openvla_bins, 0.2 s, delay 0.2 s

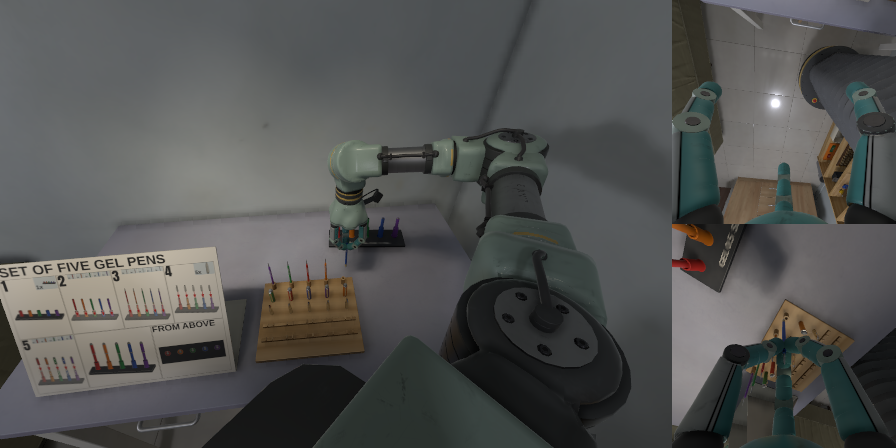R 27 52 687, -1 74 67, 9 67 -74, 0, tips 0 -8 146, 8 4 146, -6 3 146. L -427 245 173, -1 74 67, 71 -47 52, 142, tips 0 82 147, 71 -41 147, -71 -41 147. Base. Head -45 42. Camera 668, 0 -74 -67

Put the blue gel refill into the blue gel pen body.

150 101 146 128 131 131 0 128 128 128 128 128 128 128 128 128 128 128 128 128 128 128 255 128 128 128 128 128 128 128 128 128 128 128 128 128 128
